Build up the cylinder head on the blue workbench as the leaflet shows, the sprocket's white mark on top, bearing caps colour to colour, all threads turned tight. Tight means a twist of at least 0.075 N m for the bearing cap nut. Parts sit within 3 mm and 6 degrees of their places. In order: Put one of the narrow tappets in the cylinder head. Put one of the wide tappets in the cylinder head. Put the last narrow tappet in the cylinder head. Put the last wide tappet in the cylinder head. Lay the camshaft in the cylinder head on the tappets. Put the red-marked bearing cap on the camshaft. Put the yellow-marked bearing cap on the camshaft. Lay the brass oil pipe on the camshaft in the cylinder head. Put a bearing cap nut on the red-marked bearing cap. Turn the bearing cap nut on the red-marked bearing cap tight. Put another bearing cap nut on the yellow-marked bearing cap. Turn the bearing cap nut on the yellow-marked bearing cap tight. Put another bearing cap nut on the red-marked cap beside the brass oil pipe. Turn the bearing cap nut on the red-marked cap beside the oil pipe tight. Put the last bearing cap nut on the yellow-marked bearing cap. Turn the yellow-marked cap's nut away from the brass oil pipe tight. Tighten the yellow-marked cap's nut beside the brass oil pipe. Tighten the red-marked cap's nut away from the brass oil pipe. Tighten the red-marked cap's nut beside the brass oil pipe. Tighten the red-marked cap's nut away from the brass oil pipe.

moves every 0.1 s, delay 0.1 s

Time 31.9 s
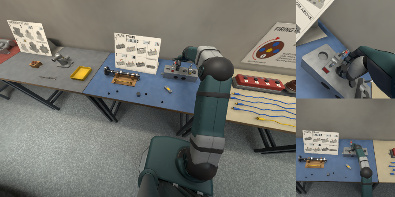C558 R565645425500600500511500599021t515528624i522563625m504564625e557559314

R500505500
R501505500500500500500
R500506500
R500506500
R500506500
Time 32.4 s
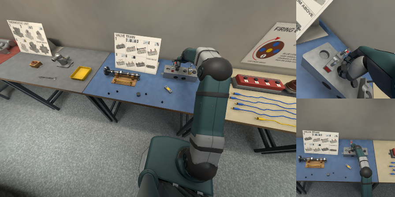C558 R564648425500600500511500599020t515528624i522563625m504564625e557560315

R500505499t501510498
R500503499
hold
R500500500
hold
Rt500506499i499497499m500498499
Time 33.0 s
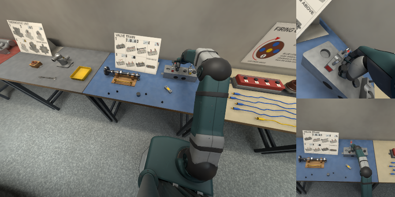C558 R565649425500600500511500599021t515528624i522563625m504564625e557561315

Rt500501500i500499500m500499500
Rt500498500i500502500m500502500
Rt500496500i500504500m500504500
Rt500495500i500506500m500506500
Ri500505500
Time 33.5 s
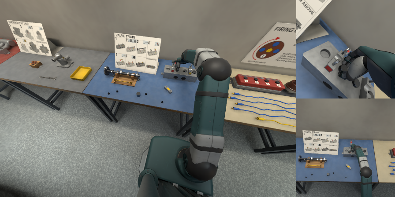C558 R564649425500600500511500599025t515526624i522566625m504567625e557561315

Rt500498500
hold
R500495500
R500486500
R500478500
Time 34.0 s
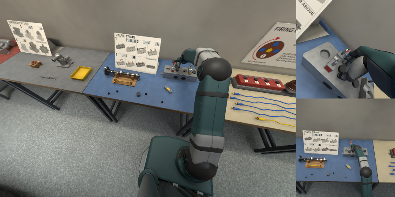C558 R564648425500600500511500599033t515522624i522571625m504571625e557561315

R500476500
R500481500
R500491500
hold
hold
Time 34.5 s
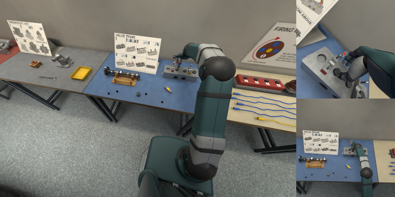C558 R564639425500600500511500599034t515522624i522571625m504571625e557558313

R500488499502500500500t500492500i499508500m500508500
R499476498505500499500
R498468497511499499500t500494500m500506500
R496467495515499498500i500502500
R494467493518499498500
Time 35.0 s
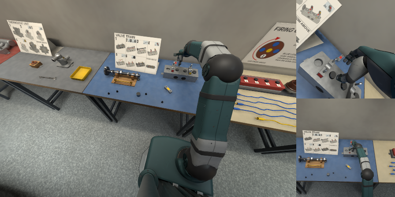C558 R564629425501599511510489599048t515515624i521578625m504579625e556553308

R491466491518499498500
R485462487514498499500
R477460483509496500500
R467467477504495500500
R460477473501493500500
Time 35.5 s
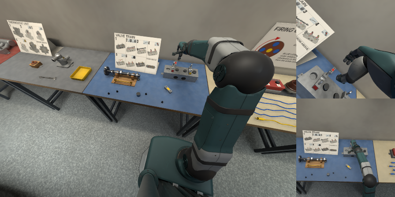C558 R556610419502593536505464593049t515515624i521578625m504579625e553541292

R455489471499492500500
R454500469498492500500
R453510469498491500500
R454516469498491500500
R455520470498491500500
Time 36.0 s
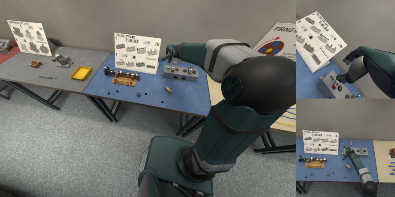C558 R533608403498594535491465593049t515515624i521578625m504579625e548535278

R455523471499491501500
R456526472499491501500
R457528472499491500500
R459530472498491500500
R460532473499491500500
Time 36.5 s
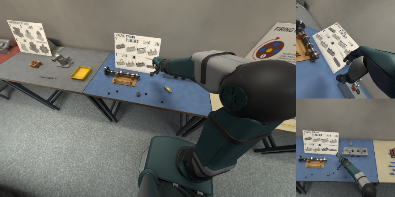C558 R511621388492594533476466591049t515515624i521578625m504579625e544533273

R460533474499491500500
R461534474498491500500
R464534476493492498500
R467531480488492496500
R471527484485493494500
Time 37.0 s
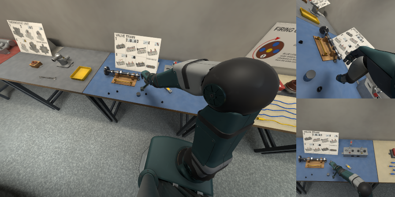C558 R492639375490596524462474588049t515515624i521578625m504579625e538535278

R475524487485495493500
R479523488486495494500
R481523489489496495500
R487522493494497497500
R492519495497498499500
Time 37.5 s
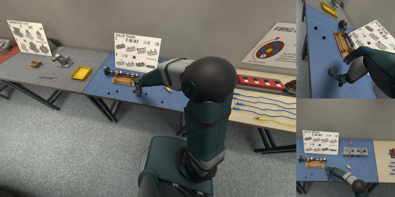C558 R481652367500600501452499588049t515515624i521578625m504579625e531540285

R497511497
hold
hold
hold
R499506501
R498512501
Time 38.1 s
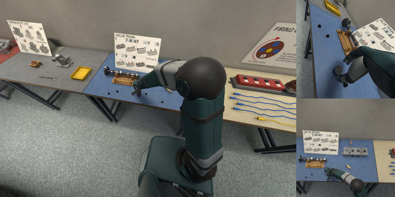C558 R480656366500600499451501587049t515515624i521578625m504579625e528542288

R498515501
R499515500
R500512500501500500500
R501509500
hold
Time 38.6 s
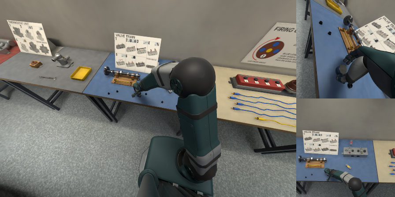C558 R479663367500600500451500587049t515515624i521578625m504579625e526545292

R500501500500500500500
hold
hold
Rt500506500i500495500m500495500
hold
Rm500495500
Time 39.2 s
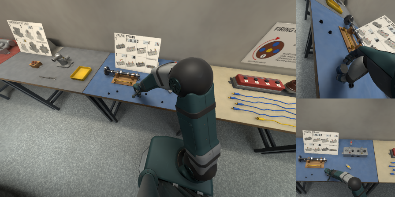C558 R479664367500600500451500587044t515517625i521576625m504577625e526546293

Rt500505500i500496500m500495500
Rt500504500i500496500m500495500
Rt500504500i500496500m500495500
Rt500505500i500496500m500495500
Rt500505500i500496500m500495500
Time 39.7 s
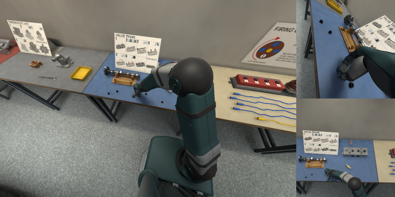C558 R479664367500600500451500587030t515524625i521570625m504569625e526546293

Rt500500499i500496500m500499500
Rt500502499i501500500m500499499
Rt501509498i500497499m500497499
Rt501515497i500494499m500495499
Rt501518496i499491498m500494498
Rt501516496
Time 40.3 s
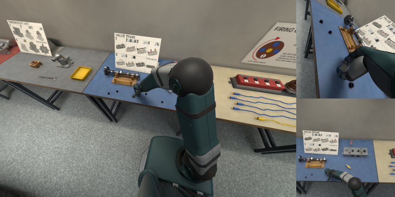C558 R479664367500600500451500587026t515526624i521568625m504568626e526546293

Ri499490497m501493497
hold
Rt500511497i500493498m501495498
R501498500m500495499
R503490502501501500500
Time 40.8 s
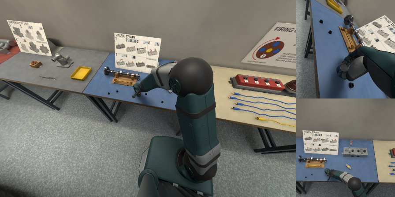C558 R479664367500600500451500587025t515526624i521567625m504567625e526546293

R506481505502502501500i499494499
R513478511506503503500
R521480516511505505500
R525484519514506507500t501513497i500492498m501494498
R526487520515507507500t501514497
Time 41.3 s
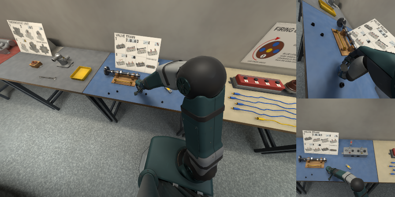C558 R484656371496600509455490589026t515527624i521567626m504567626e530542289

R528488523514507506500t501516496i500490497m501493497
R532487528512508505500
R536486532508509503500
R539486534504509501500
R540487536501509500500
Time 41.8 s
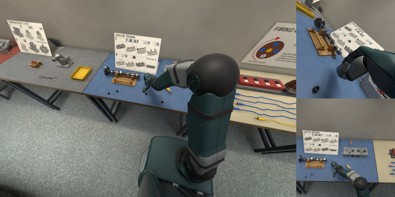C558 R499649385489594531470467589025t515527624i522567625m504567625e536541290

R540488536501509500500
R540488536501509500500
R541489536501508500500
R541490537499508499500
R540491537497508499500
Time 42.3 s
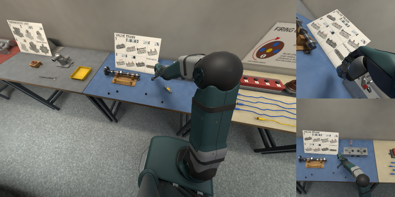C558 R519642404494594534485465592025t515526624i522567625m504567625e542544296

R535493533491507499500
R531495529486506499500
R527496526484504498500
R524498524484504499500
R523501522487504499500
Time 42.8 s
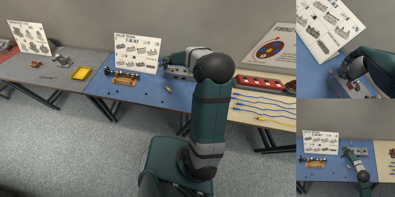C558 R536639421499599516495484599025t515526624i522567625m504567625e547551306

R521504520490503500500
R515509513494502500500
R508513506498501500500
R503509502
hold
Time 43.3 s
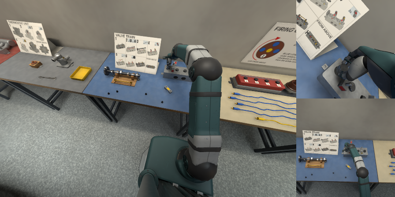C558 R545643428500600500500500600025t515526624i522567625m504567625e549561316

hold
hold
R500501500
R500503501
R501505501499500500500
R501505500
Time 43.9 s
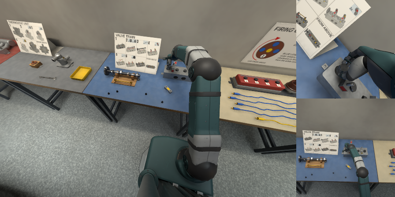C558 R545644429500600501500499600025t515526624i522567625m504567625e550562317

R500506500
R500506499
R500506500t502515496m500494498
R500506500t501511497i499494498m500495498
R500507499
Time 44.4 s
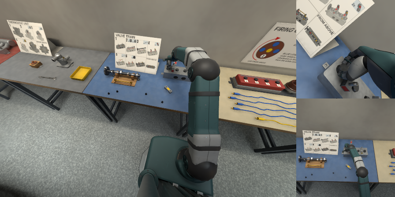C558 R545647429500600500500500600025t516527624i522567625m504567625e550563318

R500505500
Rm500495499
hold
hold
Rt500506499i500496499m500497499
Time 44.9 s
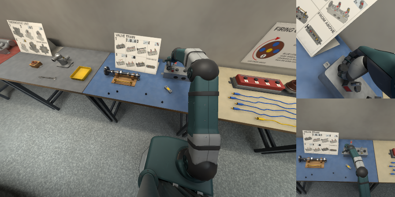C558 R545650429500600500500500600026t516526624i521567625m504567625e550564318

Rt500501500i500499500m500500499
Rt500498500i500502500m500502500
Rt500496500i500504500m500504500
Rt500495500i500506500m500506500
hold
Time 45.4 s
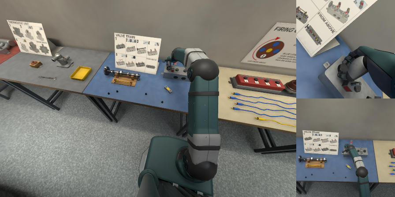C558 R545649429500600500500500600031t516524624i521569625m504569625e550564318

Ri500502500
hold
R500495499
R500484499m501500500
R502472498502500500500
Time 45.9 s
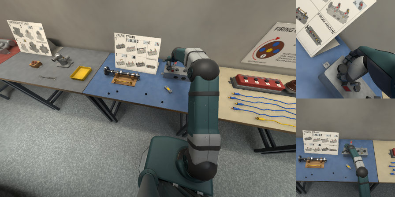C558 R545648429500600500500500600039t515520625i521574625m504574625e550564318

R504464496507501500500
R507462493512501500500
R510466490516501500500
R513470486518502500500
R517471483518503500500
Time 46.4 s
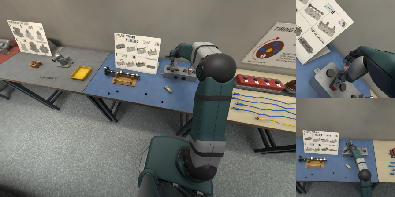C558 R549630426500598519501481598039t516520625i521574625m504574625e551552308

R523470479515504499500
R529469475508505499500
R533469473503506500500
R536470471500507500500
R538473470499507500500
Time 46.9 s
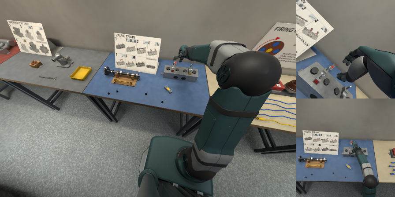C558 R562614414503593537510463592039t516520625i521574625m504574625e553540290

R540475469498508500500
R541477469498508500500
R542479468498508500500
R542481467498509500500
R543482467499509500500
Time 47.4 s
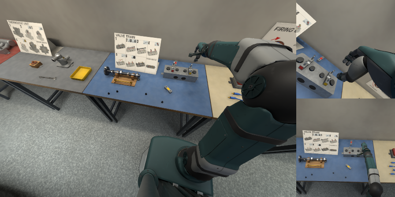C558 R583601398508594534523465591039t516520625i521574625m504574625e555533274

R543484466499510500500
R544485466499510500500
R544486466498510500500
R545487466498511500500
R545489466499511500500
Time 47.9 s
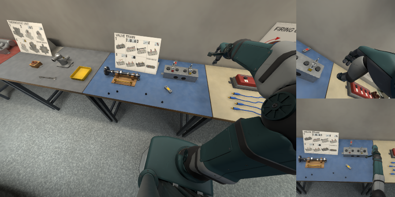C558 R604593381514594531539466586039t516520625i521574625m504574625e555531261

R545490465499511500500
R545490465499511500500
R546491465499512500500
R546492464499512500500
R546493464499512499500
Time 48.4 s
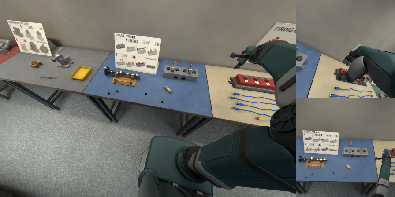C558 R627588363519594527556467576039t516520625i521574625m504574625e553530255

R545494464500512499500
R544496466500511500500
R541497468499510500500
R536498472500509499500
R530499476500508499500
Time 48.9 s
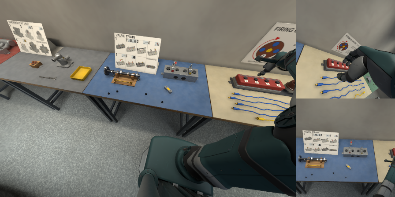C558 R648586346524594523569467564039t516520625i521574625m504574625e554530254

R523499481500506499500
R516500487500504499500
R509500493
hold
hold
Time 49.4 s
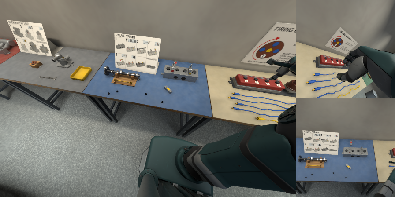C558 R656585339527594522574465558039t516520625i521574625m504574625e555530254

hold
R500500499 B500500501
B500500505
B500500512
B500500519
B500500526
B500500532
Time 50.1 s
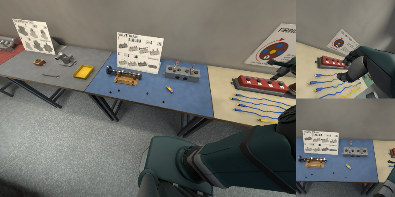C558 R657585339527594522574465558039t516520625i521574625m504574625e555530254

R499500501 B500500539
B500500544
B500500550
B500500555
B500500561
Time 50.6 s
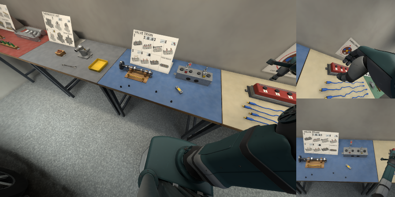C558 R656585339527594522574466558039t516520625i521574625m504574625e555530254

B500500565
B500500570
B500500574
R499500501 B500500577
B500500579
